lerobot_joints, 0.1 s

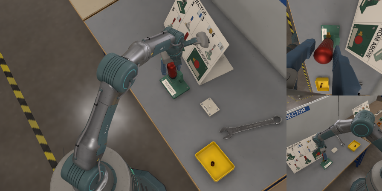R joints -38 46 85 0 49 130, 525 389 168, 0 0 -100, 100 -3 0, 54. Torso joints 254. Base. Camera 346 -415 1680, -1 43 -90, 94 -31 -16
{"j1.pos": -38.2, "j2.pos": 45.6, "j3.pos": 85.5, "j4.pos": -0.1, "j5.pos": 48.9, "j6.pos": 130.1, "grip.pos": 60, "t1.pos": 254.2, "forward.pos": 0.0, "left.pos": 0.0, "turn_left.pos": 0.0}

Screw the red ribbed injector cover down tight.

{"j1.pos": -39.2, "j2.pos": 46.0, "j3.pos": 84.8, "j4.pos": -0.1, "j5.pos": 49.0, "j6.pos": 104.0, "grip.pos": 60, "t1.pos": 254.2, "forward.pos": 0.0, "left.pos": 0.0, "turn_left.pos": 0.0}
